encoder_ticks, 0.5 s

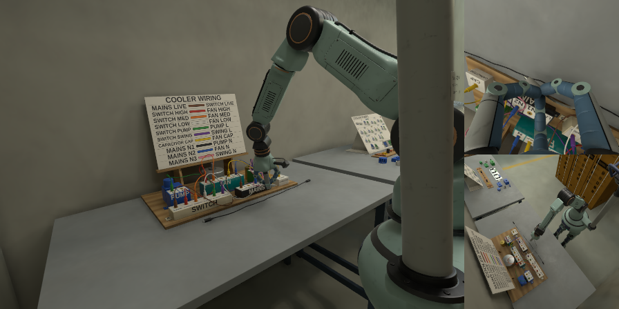R joints -3 36 105 -32 30 -49, 509 -39 885, 12 -26 -96, 18 95 -24, 1, tips 0 -9 129, 8 1 133, -8 2 133. Torso joints 299. Base. Camera -175 567 1227, 82 -53 -22, -55 -83 -6
2014,2460,3244,1679,2392,1486,1,0,-9,129,8,1,133,-8,2,133,299,0,0,2048

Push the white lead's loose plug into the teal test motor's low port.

2072,2381,3257,2017,2320,1289,3,0,-1,124,-13,-8,115,12,-7,116,299,0,0,2048
